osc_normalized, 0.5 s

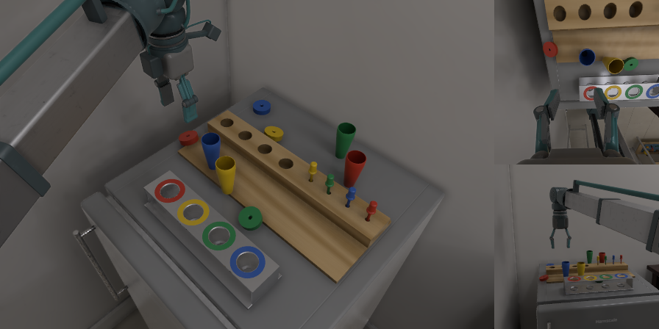R 819 328 195, 0 0 -100, 0 -100 0, 59. Camera 516 -172 652, 47 49 -74, 71 -70 -1

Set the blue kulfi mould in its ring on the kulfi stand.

[0.186, -0.109, -0.135, 0.000, 0.000, 0.000, -0.23]
